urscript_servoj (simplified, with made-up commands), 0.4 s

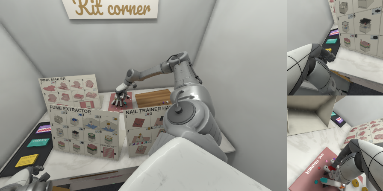R joints 55 82 -84 82 -40 37 108, 601 -425 104, -1 0 -100, 61 79 0, 1, tips 17 38 134, 18 63 135, 7 48 67, -11 47 60. L joints 13 9 -33 138 -9 -114 34, 469 134 132, 0 0 -100, -100 0 0, 104, tips 9 10 133, 25 -112 135, 6 -113 135, -11 -113 131. Torso joints 793. Base. Head -53 41. Camera 106 -69 660, 45 -60 -66, -80 -61 0
right: servoj([0.9573, 1.4300, -1.4690, 1.4284, -0.7028, 0.6463, 1.8781])
right: rq_move(252)
right: set_thumb([0.017, 0.038, 0.134])
right: set_index([0.018, 0.063, 0.135])
right: set_middle([0.007, 0.048, 0.067])
right: set_ring([-0.011, 0.047, 0.060])
left: servoj([0.2284, 0.1567, -0.5846, 2.4146, -0.1538, -1.9890, 0.5909])
left: rq_move(0)
left: set_thumb([0.009, 0.010, 0.133])
left: set_index([0.025, -0.112, 0.135])
left: set_middle([0.006, -0.113, 0.135])
left: set_ring([-0.011, -0.113, 0.131])
set_torso([0.793])
set_base([0.000, 0.000, 0.0000])
set_head([-0.9190, 0.7204])

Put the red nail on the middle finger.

right: servoj([0.9600, 1.3631, -1.4793, 1.3868, -0.7174, 0.6155, 1.8900])
right: rq_move(255)
right: set_thumb([0.017, 0.049, 0.131])
right: set_index([0.019, 0.053, 0.132])
right: set_ring([-0.011, 0.046, 0.061])
left: servoj([0.2277, 0.1562, -0.5852, 2.4161, -0.1541, -1.9899, 0.5910])
set_base([0.000, 0.000, 0.0002])
set_head([-0.9168, 0.7211])
